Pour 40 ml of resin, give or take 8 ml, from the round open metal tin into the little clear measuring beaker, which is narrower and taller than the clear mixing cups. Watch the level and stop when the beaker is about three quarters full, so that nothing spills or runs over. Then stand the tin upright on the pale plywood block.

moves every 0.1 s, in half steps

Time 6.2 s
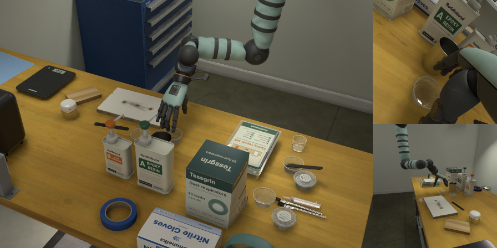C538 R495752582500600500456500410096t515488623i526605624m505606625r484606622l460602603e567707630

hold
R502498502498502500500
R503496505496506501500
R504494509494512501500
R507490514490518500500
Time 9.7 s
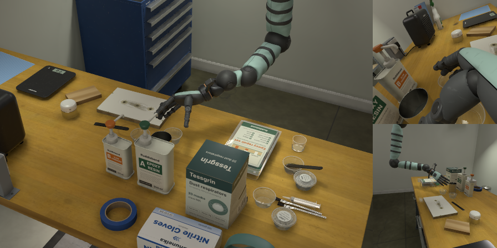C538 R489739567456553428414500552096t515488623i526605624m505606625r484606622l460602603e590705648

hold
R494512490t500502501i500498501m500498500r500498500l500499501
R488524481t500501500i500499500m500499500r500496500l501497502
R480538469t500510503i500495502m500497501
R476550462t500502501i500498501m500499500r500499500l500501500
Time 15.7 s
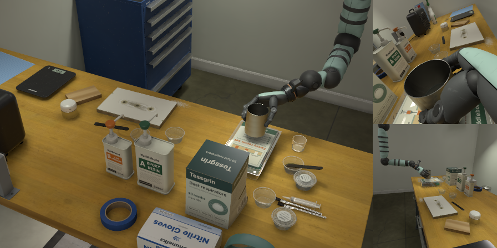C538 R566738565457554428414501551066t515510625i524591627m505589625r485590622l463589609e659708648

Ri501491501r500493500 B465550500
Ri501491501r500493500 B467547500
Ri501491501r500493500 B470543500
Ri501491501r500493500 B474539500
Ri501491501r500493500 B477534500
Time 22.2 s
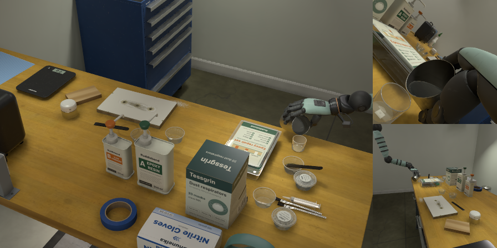C538 R601754578449585515415448503063t515510624i524586626m505589625r485589622l465581609e691706628

R500498498508500502500
R500500498508500502500
R500498498508500502500
R500496498508500502500
R500498498508500502500
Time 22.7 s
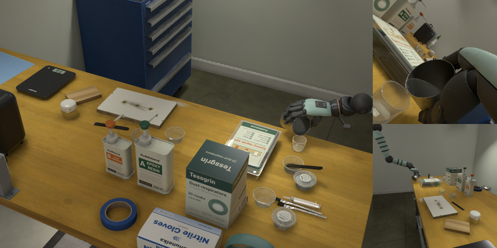C538 R602753578447582521416446499063t515510624i524586626m505589625r485589622l465581609e691705625

R500500498506500501500
R500498498506500501500
hold
R500498498504500501500
hold
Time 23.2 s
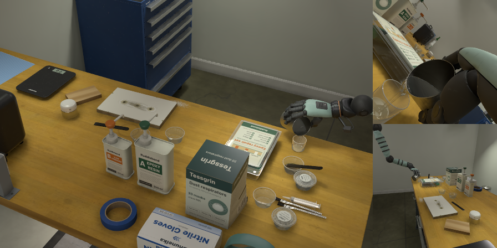C538 R602753578446581525416445496063t515510624i524586626m505589625r485589622l465581609e690704623

hold
hold
hold
hold
hold
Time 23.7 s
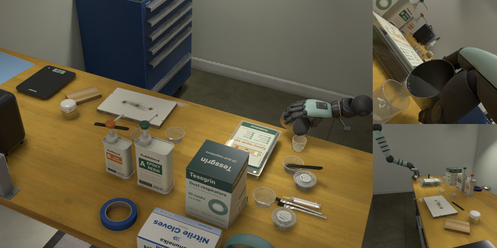C538 R602753578446581525416445496063t515510624i524586626m505589625r485589622l465581609e690704623

hold
hold
hold
hold
hold
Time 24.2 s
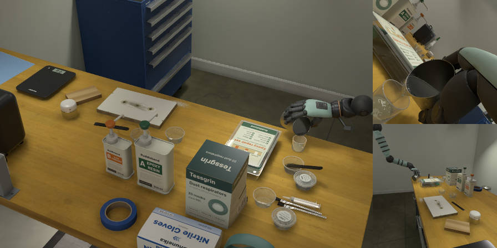C538 R602753578446581525416445496063t515510624i524586626m505589625r485589622l465581609e690704623

hold
hold
hold
hold
hold
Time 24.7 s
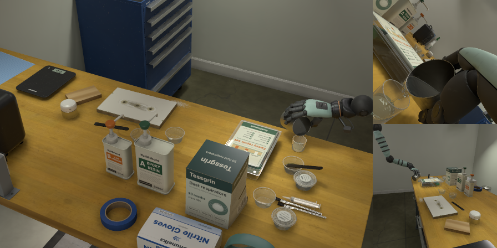C538 R602753578446581525416445496063t515510624i524586626m505589625r485589622l465581609e690704623

hold
hold
hold
hold
hold
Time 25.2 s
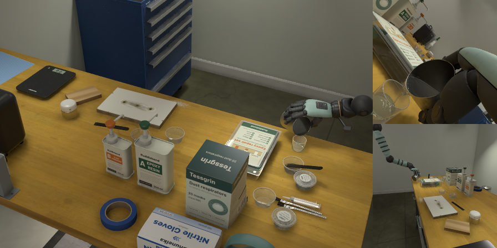C538 R602753578446581525416445496063t515510624i524586626m505589625r485589622l465581609e690704623

hold
hold
hold
R500500498502502502500
R499498496505502503500
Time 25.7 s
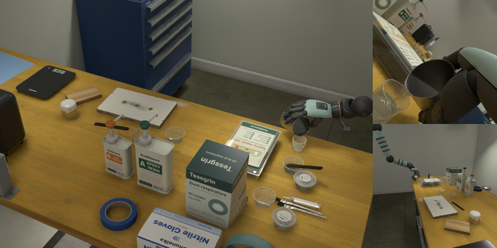C538 R602753578446580526417444496063t515510624i524586626m505589625r485589622l465581609e690704622

R499498496506500501500
R500500498506500501500
hold
R500498498
hold
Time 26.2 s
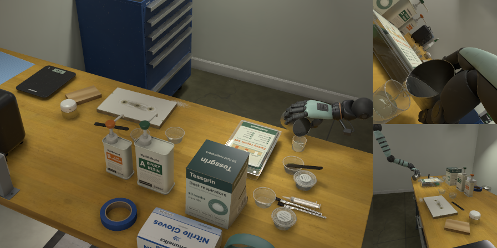C538 R602753577445578529417444495063t515510624i524586626m505589625r485589622l465581609e690703620

hold
hold
hold
hold
hold
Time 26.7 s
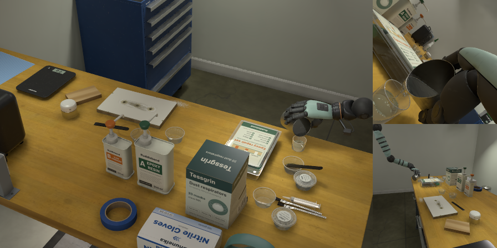C538 R602753577445578529417444495063t515510624i524586626m505589625r485589622l465581609e690703620

hold
hold
hold
hold
hold
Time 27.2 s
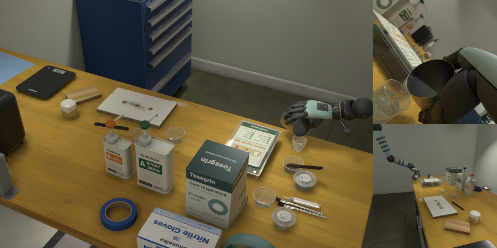C538 R602753577445578529417444495063t515510624i524586626m505589625r485589622l465581609e690703620

hold
hold
hold
hold
hold
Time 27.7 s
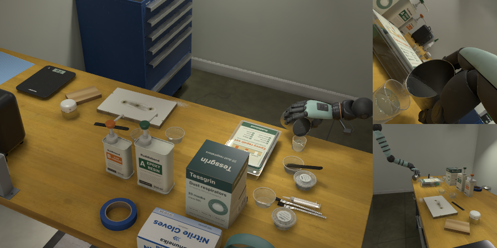C538 R602753577445578529417444495063t515510624i524586626m505589625r485589622l465581609e690703620

hold
hold
hold
R500500500498500500500
R500500502491500496500
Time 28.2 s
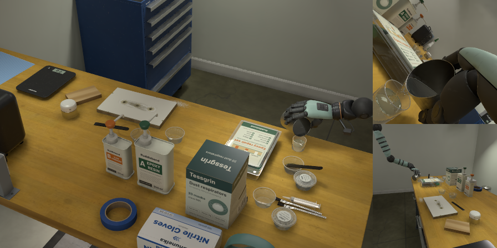C538 R602753577445579527417444496063t515510624i524586626m505589625r485589622l465581609e690703620

R499500506485500495500
R499500506486500497500
R500500502490500498500
R500500500492500498500
R500500502494500499500
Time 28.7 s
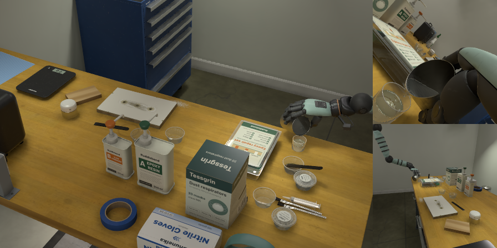C538 R602754578448583519415447502063t515510624i524586626m505589625r485589622l465581609e691705625

R500500502494500499500
R500500502492500498500
R500502502488500497500
R499502504482500496500
R499500506475498494500
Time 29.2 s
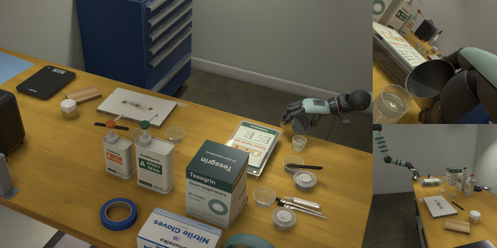C538 R601754578450587508414450508063t515510624i524586626m505589625r485589622l465581609e691706629

R498498508469498491500
R498494508465500490500
R499488506465500492500
R498486510465500492500
R496486509465500492500
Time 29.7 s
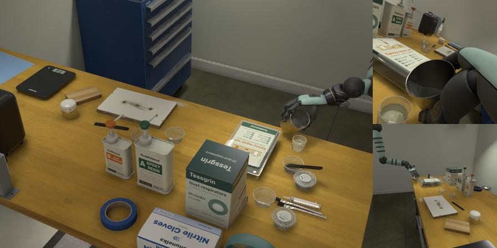C538 R601752579458588478410463522063t515510624i524586626m505589625r485589622l465581609e695708642

R494482509465500492500
R492478508465500492500
R490476510465500492500
R487472511465500492500
R482472515465504492500
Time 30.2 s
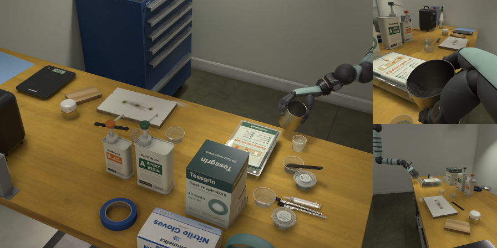C538 R598745581465579449408480533062t515510624i524586626m505589625r485589622l465581609e701708652

R474474517466508495500
R465480519470514495500
R458486523472520498500
R450490522476526499500
R448496523480530500500
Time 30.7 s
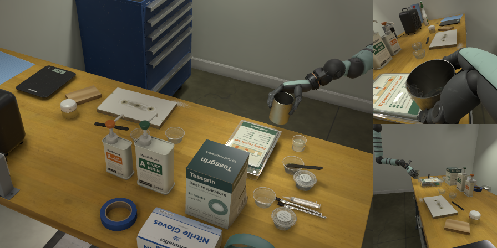C538 R587740586456564437415494553062t515510624i524586626m505589625r485589622l465581609e701708651

R448498521484530500500
R456500523486526499500
R462500516490522500500
R470502514494518501500
R480500508494512501500
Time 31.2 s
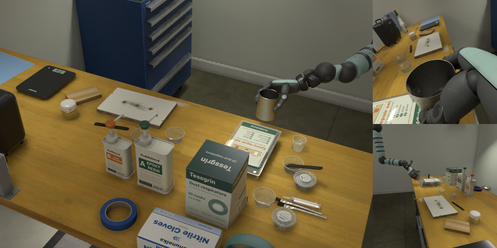C538 R576740591443557441428501570062t515510624i524586626m505589625r485589622l465581609e694708644

R486500507496508499500
hold
R498498502500502500500
hold
hold
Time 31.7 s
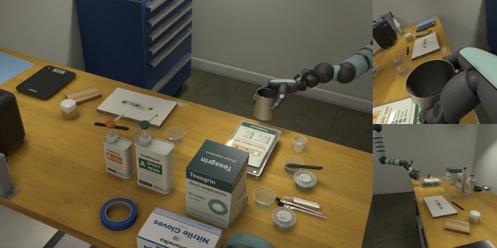C538 R574740592441556442431502572062t515510624i524586626m505589625r485589622l465581609e692708643

hold
hold
hold
hold
hold
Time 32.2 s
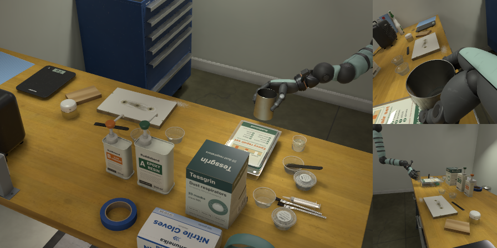C538 R574740592441556442431502572062t515510624i524586626m505589625r485589622l465581609e692708643

hold
hold
B501497500
B501491500
B502485500
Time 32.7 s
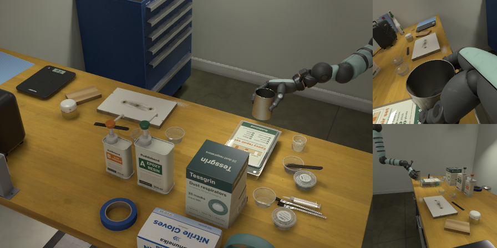C538 R572740593441556442431502572062t515510624i524586626m505589625r485589622l465581609e691708644

B503479500
B505473500
B506467500
B506462500
B506457500
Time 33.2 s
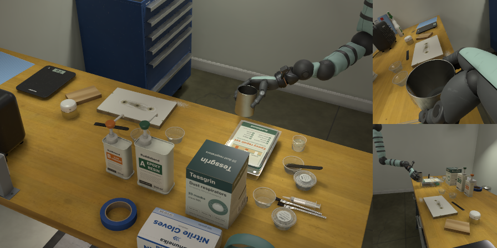C538 R555740598441556442431502572062t515510624i524586626m505589625r485589622l465581609e675708648

B507453500
B509448501
B509444501
B509441500
R500500500 B510438500
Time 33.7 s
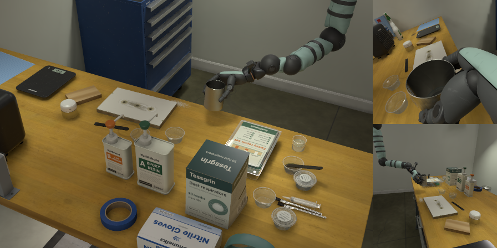C538 R525740607442556442431502572062t515510624i524586626m505589625r485589622l465581609e646708657

B511435500
B511433500
B511432500
B511431501
B511430501
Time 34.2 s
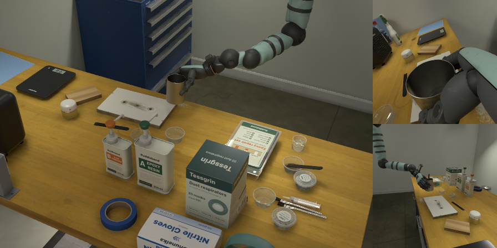C538 R488740618442556442430502572062t515510624i524586626m505589625r485589622l465581609e610708668

B511429500
B511430500
B511432500
B511434500
B511436500
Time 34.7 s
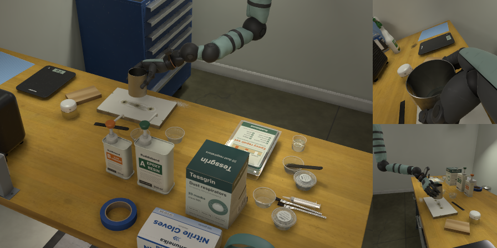C538 R450740629442556442430502572062t515510624i524586626m505589625r485589622l465581609e572708680

B510438501
B509441501
B509444500
B508449500
B507453500
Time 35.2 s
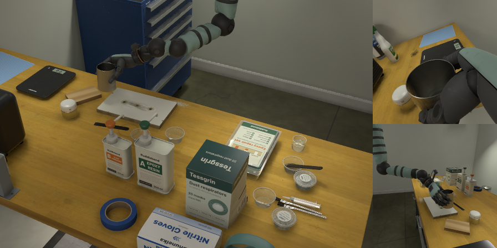C538 R420740638442556442430502572062t515510624i524586626m505589625r485589622l465581609e540708689

B507458500
B506463500
B505468500
B504474500
B503480500
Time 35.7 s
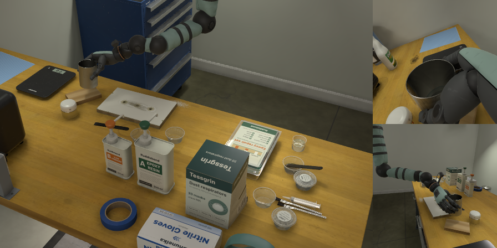C538 R402740643442556442430502572062t515510624i524586626m505589625r485589622l465581609e521708695

B503486500
B502492500
hold
hold
hold
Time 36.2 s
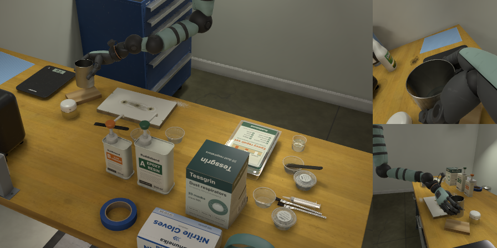C538 R399740644442557442430502572062t515510624i524586626m505589625r485589622l465581609e517708696

hold
R493510503502500498500
R485522505505500495500
R478536507508500493500
R477544509508502493500
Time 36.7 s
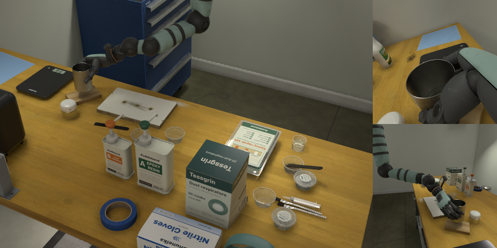C538 R396747645444561444430502572062t515510624i524586626m505589625r485589622l465581609e515707694

R484542507
R491532502502500498500
R500526502
R500516500
R500508500
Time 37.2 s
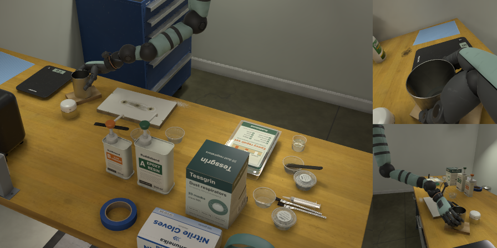C538 R394755646444563445431502572062t515510624i524586626m505589625r485589622l465581609e512707692

hold
hold
Rt501524497i499492500m500489499r500497500
Rt500499500i500499500m500499500r500499500
Ri500501500m500501500r500501500l500501500
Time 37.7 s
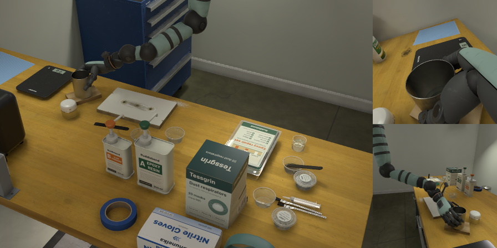C538 R394755646444563445431501572066t515508624i524587626m505590625r485589622l465581609e512707692

hold
R500500498t500501500i500501500m500501500r500502500l500502500
Ri500501500m500501500r500502500l500502500
R500500500t500497500i500505500m500505500r500505500l499505500
Rt500491500i501510500m500509500r499508500l499507499
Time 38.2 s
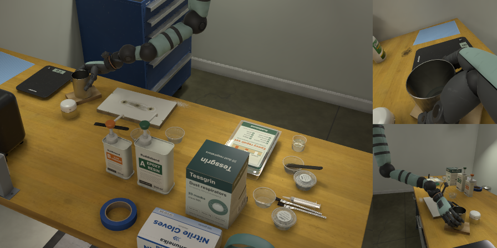C538 R394755646444563445431502572072t515506624i525591626m505594625r485594622l464586609e512707692

Rt500488500i501512500m500510500r499509500l498508498
Rt500489500m500510500r499508500l498508497
Rt500492500i501507499m500507500r499507500l498508497
hold
R503496503i500504499r500503500
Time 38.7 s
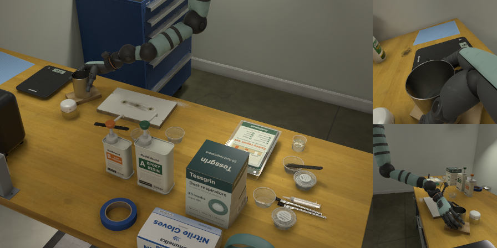C538 R394754646444563445431502572096t515491624i526604625m505606625r484606622l461597606e512707692

R508490508m500499500r500501500l500502499
R517482516r500499500
R525474524i500499500m500498500r500498500
R534462532i500498501m500498500r500497500
R538450539i500498501m500497500r500497500
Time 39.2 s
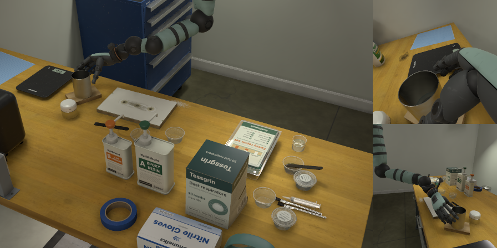C538 R401746652445563445431502572096t515491624i526605625m505604625r484604622l461599605e519708697

R538442539i500498501
R535438536i500497501
R530442531
R525452524
R519462516
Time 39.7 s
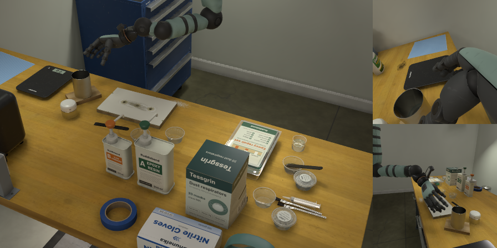C538 R410731661445563445431502572096t515491624i526602626m505602625r484602622l461599605e529708705

R512474511
R505486507
R502494502
hold
hold
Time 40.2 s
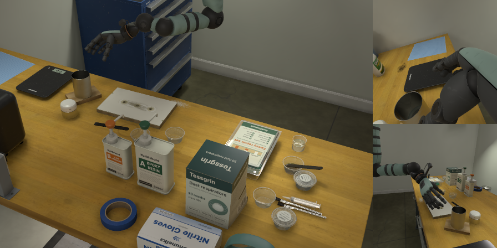C538 R411728662444563445431502572096t515491624i526602626m505602625r484602622l461599605e530707706

hold
hold
hold
hold
hold
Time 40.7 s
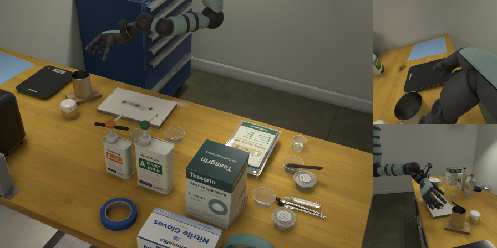C538 R411728662444563445431502572096t515491624i526602626m505602625r484602622l461599605e530707706

hold
hold
hold
hold
hold
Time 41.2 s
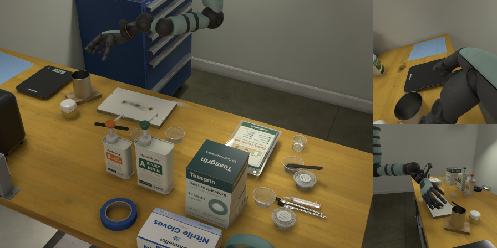C538 R411728662444563445431502572096t515491624i526602626m505602625r484602622l461599605e530707706

hold
hold
hold
hold
hold
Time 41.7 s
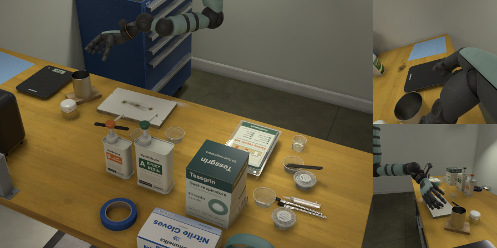C538 R411728662444563445431502572096t515491624i526602626m505602625r484602622l461599605e530707706

done
